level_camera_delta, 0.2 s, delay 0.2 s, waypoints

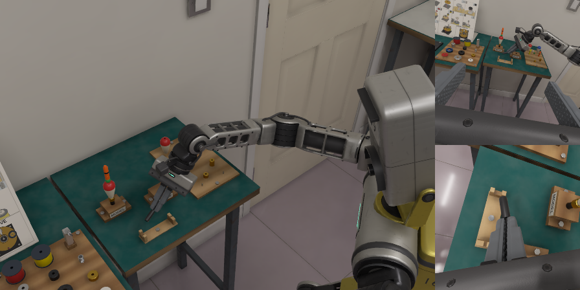R -146 925 808, -46 83 -32, -85 -32 41, 3. L 166 675 345, -60 23 76, 78 -1 62, 110. Base. Camera 998, 1 66 75, 100 -1 0

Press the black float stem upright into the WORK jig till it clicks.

R500490540566441513497 L500500500 B500500500
